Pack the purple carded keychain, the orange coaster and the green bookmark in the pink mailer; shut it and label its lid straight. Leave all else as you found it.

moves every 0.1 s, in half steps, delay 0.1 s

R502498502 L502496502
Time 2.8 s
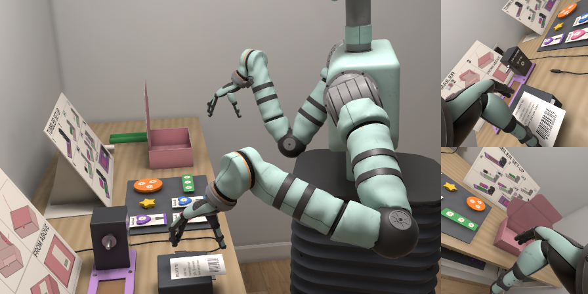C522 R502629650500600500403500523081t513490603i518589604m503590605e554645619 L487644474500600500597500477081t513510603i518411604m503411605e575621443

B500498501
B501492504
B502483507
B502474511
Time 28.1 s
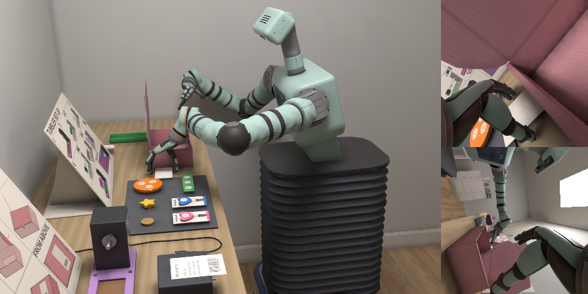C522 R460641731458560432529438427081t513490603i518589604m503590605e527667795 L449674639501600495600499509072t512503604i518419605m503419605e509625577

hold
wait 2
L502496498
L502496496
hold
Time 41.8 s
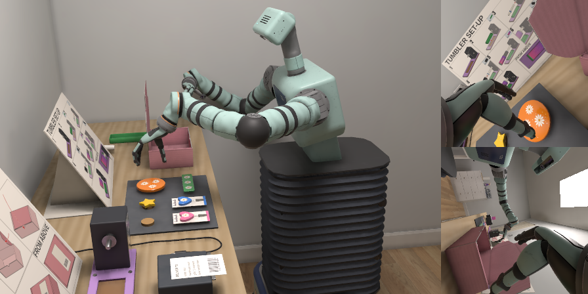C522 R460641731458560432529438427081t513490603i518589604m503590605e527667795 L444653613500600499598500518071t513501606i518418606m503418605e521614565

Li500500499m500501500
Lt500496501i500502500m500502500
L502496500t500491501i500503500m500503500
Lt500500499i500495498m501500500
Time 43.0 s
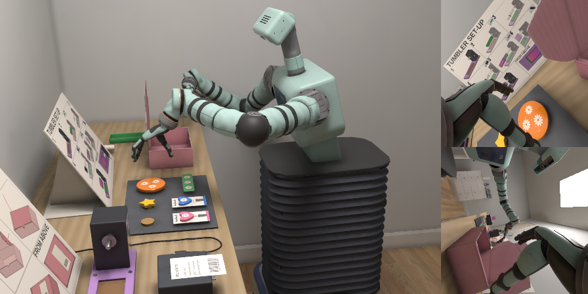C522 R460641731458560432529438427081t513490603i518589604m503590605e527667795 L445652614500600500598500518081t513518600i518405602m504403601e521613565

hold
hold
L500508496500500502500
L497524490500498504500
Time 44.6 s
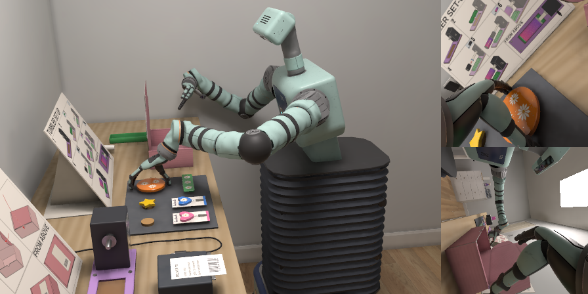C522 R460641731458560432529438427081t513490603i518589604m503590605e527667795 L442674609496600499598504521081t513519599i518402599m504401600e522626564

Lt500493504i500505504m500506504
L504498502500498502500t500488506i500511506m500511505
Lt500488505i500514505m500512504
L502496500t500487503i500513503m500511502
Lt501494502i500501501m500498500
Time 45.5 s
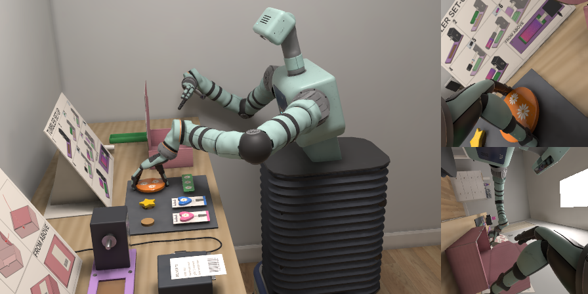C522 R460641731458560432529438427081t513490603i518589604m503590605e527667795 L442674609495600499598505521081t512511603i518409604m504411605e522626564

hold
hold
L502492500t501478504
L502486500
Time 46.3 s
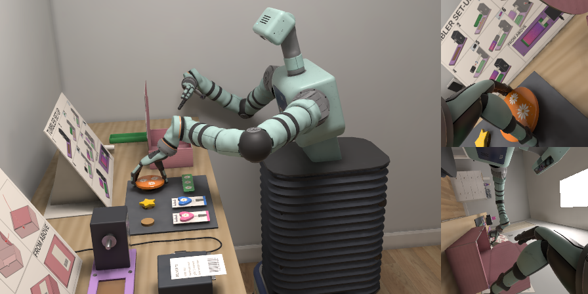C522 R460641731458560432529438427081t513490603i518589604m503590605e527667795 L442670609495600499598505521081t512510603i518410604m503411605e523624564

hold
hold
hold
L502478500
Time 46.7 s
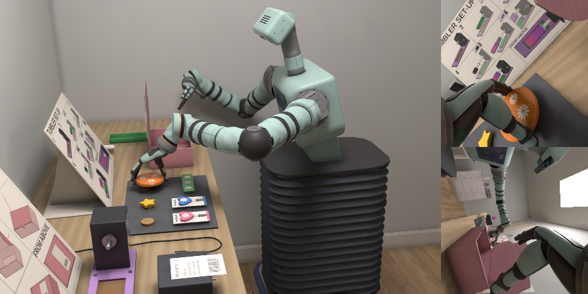C522 R460641731458560432529438427081t513490603i518589604m503590605e527667795 L442669609495600499598505521081t512510603i518410604m503411605e523623564

L504456502
L508438506
L513428513
L526430527502506498500
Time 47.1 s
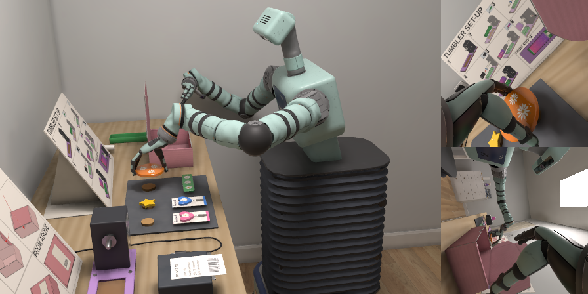C522 R460641731458560432529438427081t513490603i518589604m503590605e527667795 L443659610495600499598505521081t512510603i518410604m503411605e523619563

L536438540502512498500
L545454554500518498500
L551470561500520498500
L548482567500520496500t500480504i499517504m501508501
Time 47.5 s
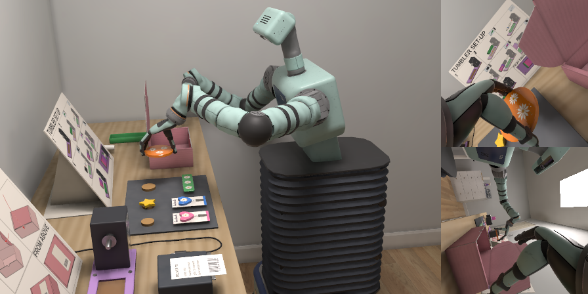C522 R460641731458560432529438427081t513490603i518589604m503590605e527667795 L451648620496600500599504512081t512510603i518410604m503411605e523613564

L540488574500518496500
L530492580502516498500
L521496583502512498500
L509498584500508498500
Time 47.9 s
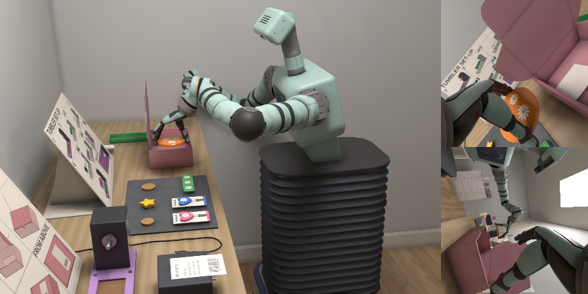C522 R460641731458560432529438427081t513490603i518589604m503590605e527667795 L458646636497600500600503499081t512512603i518411604m504412605e518611568

L499498584500506500500
L493498583
L489498583502502500500
L487498583
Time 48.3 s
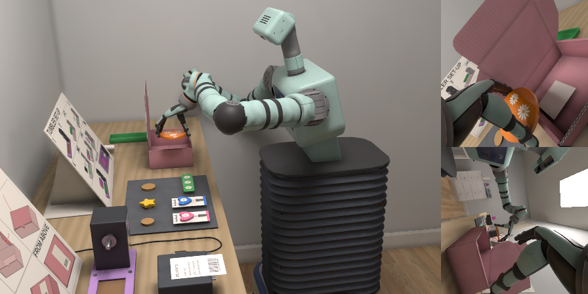C522 R460641731458560432529438427081t513490603i518589604m503590605e527667795 L457646655498600500600502495081t512512603i518411604m504412605e506610581

L486500581500502500500
L484500581500504502500
L484500581502504502500
L484502581
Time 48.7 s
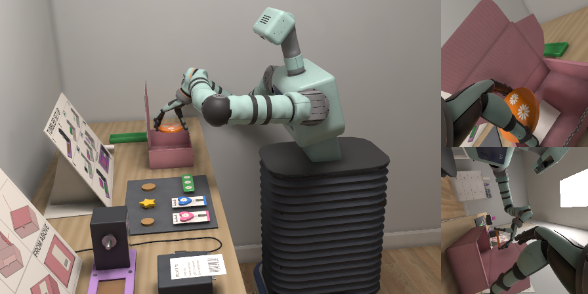C522 R460641731458560432529438427081t513490603i518589604m503590605e527667795 L454647673499600500600501493081t512512603i518411604m504412605e498609597

L486510579502502500500t501478505i498515504m500506501
L488528569
L491546557502502502500
L494564536
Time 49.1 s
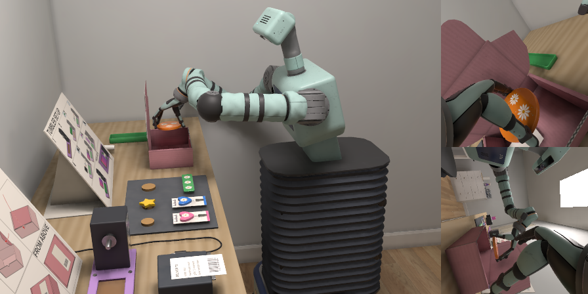C522 R460641731458560432529438427081t513490603i518589604m503590605e527667795 L450652690500600500600500492081t512512603i517410604m503412605e493611614

L497576516500502502500
L500574504
L502564498
L504546496
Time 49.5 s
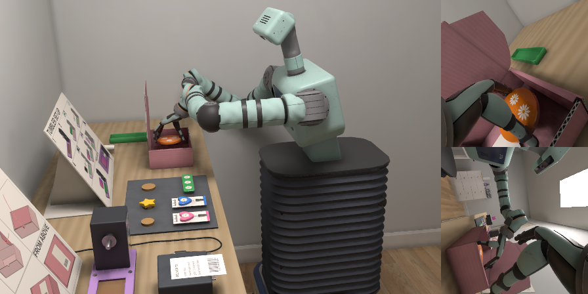C522 R460641731458560432529438427081t513490603i518589604m503590605e527667795 L449668694499600500600501491081t512512603i517410604m503412605e492621619

L504530498
L502514498
hold
hold
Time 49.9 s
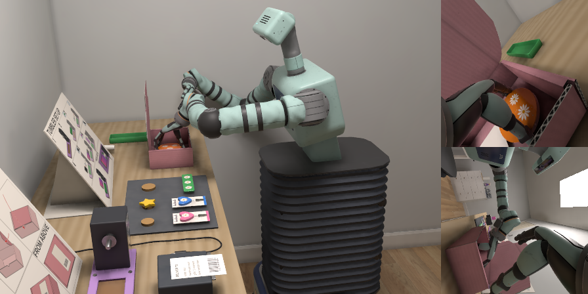C522 R460641731458560432529438427081t513490603i518589604m503590605e527667795 L449674694499600500600501491081t512512603i517410604m503412605e493626619

hold
Lt500489503i500508502m501503500
Lt499500500i500499500m500500501
Lt500501500m500499500
Lt500501500i500497499m500498500
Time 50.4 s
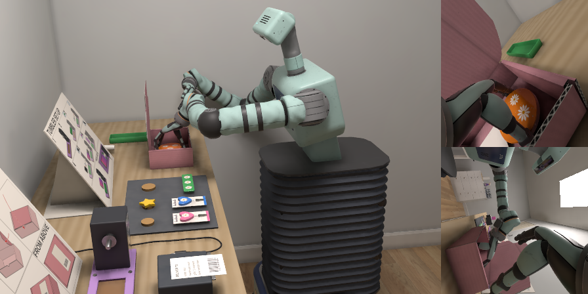C522 R460641731458560432529438427081t513490603i518589604m503590605e527667795 L449674694499600500600501491081t512514602i518410604m503412606e493626619

Lt501501499i500497498m500497498
Lt501504498i500495497m500495497
Lt500503498i500497498
hold
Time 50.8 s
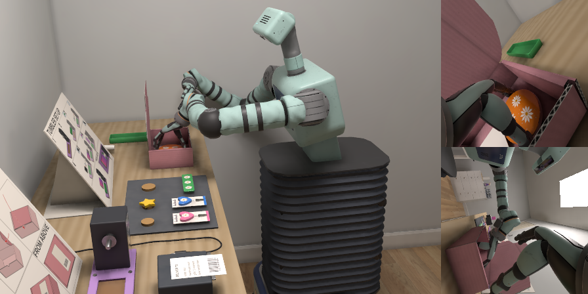C522 R460641731458560432529438427081t513490603i518589604m503590605e527667795 L449674694499600500600501491081t513515601i518409603m503408603e493626619

hold
Lt500499500i500497498m500499500
hold
L504494500
L504480500
L502458498
L502436498
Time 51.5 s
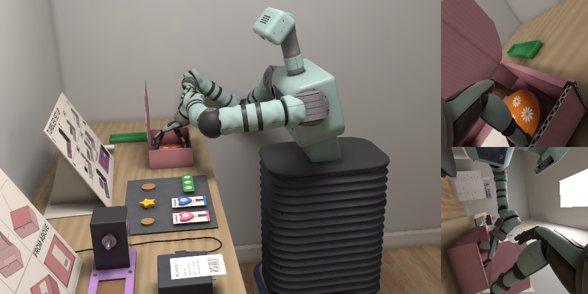C522 R460641731458560432529438427081t513490603i518589604m503590605e527667795 L450673694499600500600501491081t512515600i517409603m503405603e493625619

L504418496
L509412481500498500500
L516418459
L524440435500496500500
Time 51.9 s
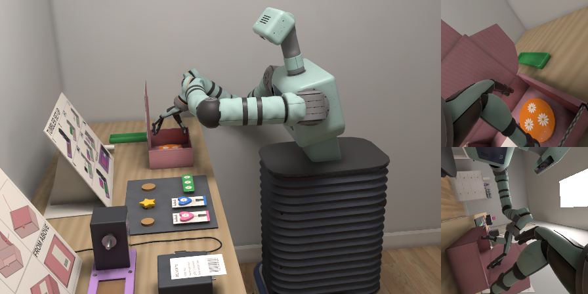C522 R460641731458560432529438427081t513490603i518589604m503590605e527667795 L450657692498600500600502492081t513515600i517409603m503405603e493616617

L531468414500494498500
L535486404500494498500
L537494402500494498500
L539498400500492498500
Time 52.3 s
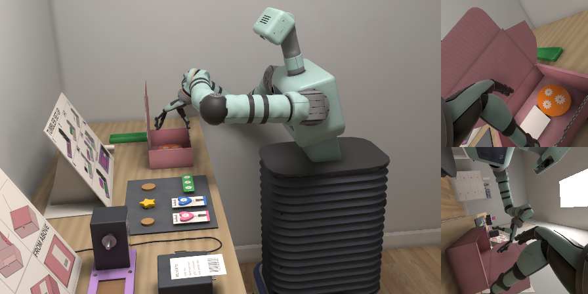C522 R460641731458560432529438427081t513490603i518589604m503590605e527667795 L456649675498600501600502495081t513515600i517409603m503405603e496610600

L537498400498492498500
L537498402498494498500
L537500402500494498500
L533506400500492496500
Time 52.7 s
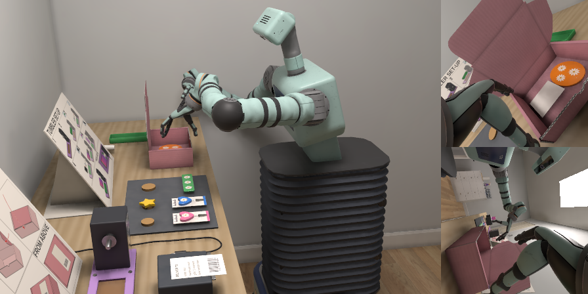C522 R460641731458560432529438427081t513490603i518589604m503590605e527667795 L463648654498600501600502500081t513515600i517409603m503405603e507608581

L528512398498490496500
L525518400498492498500
L519526403500492498500
L515528411500492498500
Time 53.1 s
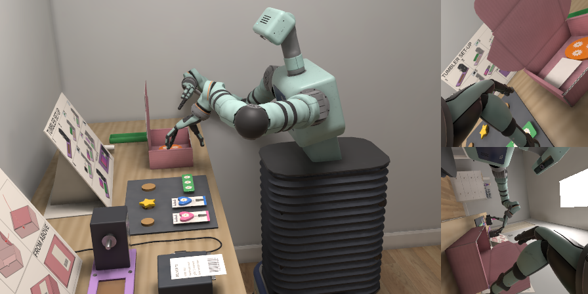C522 R460641731458560432529438427081t513490603i518589604m503590605e527667795 L469651633499600501600501506081t513515600i517408603m503405603e523609564

L512528425498492498500
L507522442498494500500
L504516458500496500500
L503510474500496500500
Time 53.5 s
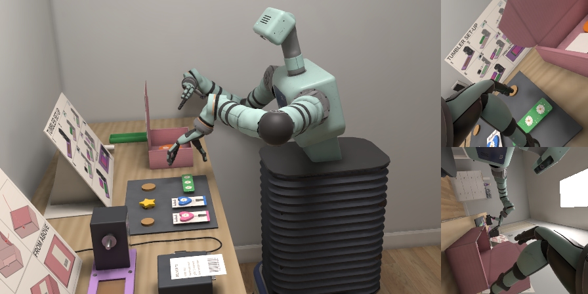C522 R460641731458560432529438427081t513490603i518589604m503590605e527667795 L471658616500600501599500511081t513515600i517408603m503405603e537610556

hold
L502498498
hold
hold
Lm500501500
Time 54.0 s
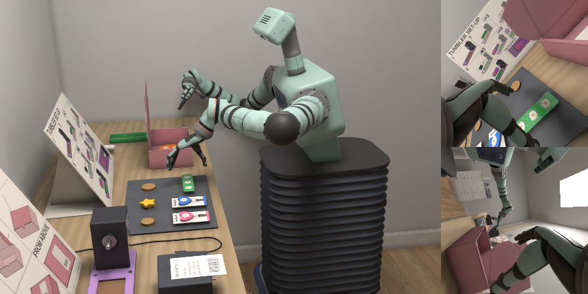C522 R460641731458560432529438427081t513490603i518589604m503590605e527667795 L471659612500600501599500513081t513515600i517408603m503405603e539610554

Lt500499501i499499499m500514500
Lt500498502i497501500m500540492
Lt500496503i496502501m501551473
Li497501500m502540462
hold
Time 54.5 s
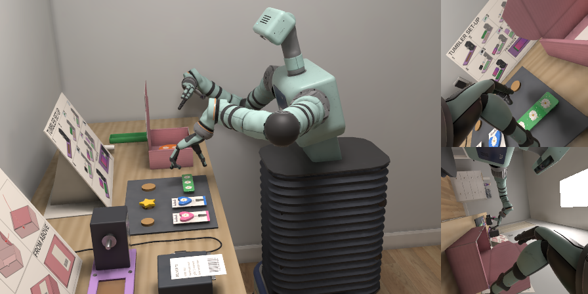C522 R460641731458560432529438427081t513490603i518589604m503590605e527667795 L471659613500600501599500513073t512514602i515411604m504445593e539610554

Lm501505486
Lm500501495
hold
hold
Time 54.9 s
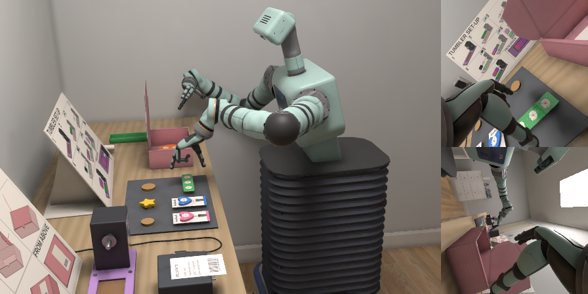C522 R460641731458560432529438427081t513490603i518589604m503590605e527667795 L471659613500600501599500513061t513511603i513411604m505463564e539610554

Lm500500499
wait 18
L502512500t500494501i500506501
L502526500t500490499i499512496
L502532500t500487494i500516489
